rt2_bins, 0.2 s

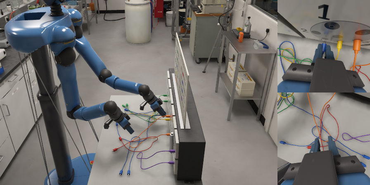R 409 -353 130, 45 21 -87, 42 -91 0, 28. L 646 -155 88, 57 -7 -82, -13 -99 -1, 14. Base. Camera 366 -1627 1094, 7 87 -49, 100 -9 -3

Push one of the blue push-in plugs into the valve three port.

0 128 128 128 128 128 128 180 136 127 128 128 131 128 255 128 128 128
